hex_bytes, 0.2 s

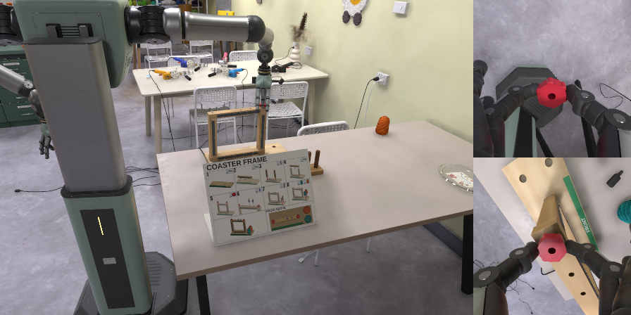R 134 551 1527, 0 100 -1, -9 -1 -100, 26, tips 0 -23 144, 23 88 140, 0 21 146, -23 90 139. L -829 708 1358, 0 98 21, 63 -16 76, 25, tips 0 23 144, 23 -78 145, 0 -20 146, -23 -78 145. Base. Camera 1594, 0 49 87, 100 -1 0

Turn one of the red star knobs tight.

7FE7FF8017FE7FED53E9F8008008008007CF81D8008008008007CA825800800800800800800EA5800800800800800800800800800800800800800800800
